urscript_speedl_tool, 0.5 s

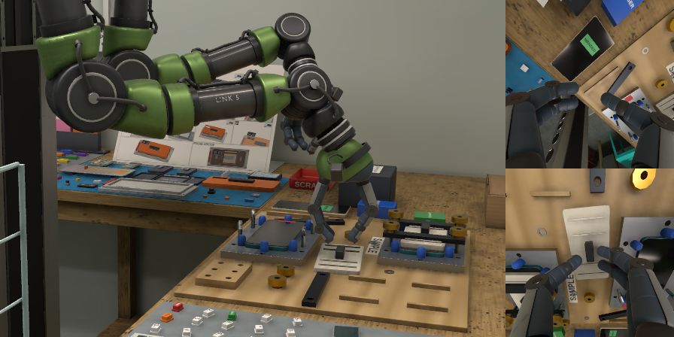R 153 356 1272, 0 100 0, -98 0 17, 22, tips 0 -20 146, 12 19 147, -12 19 147. L 111 282 1590, 0 100 0, 47 0 -88, 28, tips 0 23 129, 12 -22 130, -12 -22 130. Base. Camera 411, 1 20 98, 100 -3 0

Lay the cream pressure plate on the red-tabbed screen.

speedl(in_tool([0.001, 0.001, 0.034, 0.00, 0.00, 0.00]), a=5) # right
rq_move(232) # right
set_thumb([0.000, 0.009, 0.000]) # right
set_index([0.000, -0.011, 0.000]) # right
set_middle([0.000, -0.011, 0.000]) # right
speedl(in_tool([0.000, 0.000, 0.000, 0.00, 0.00, 0.00]), a=5) # left
rq_move(197) # left
set_thumb([0.000, 0.000, 0.000]) # left
set_index([0.000, 0.000, 0.000]) # left
set_middle([0.000, 0.000, 0.000]) # left
set_base([0.000, 0.000, 0.000])
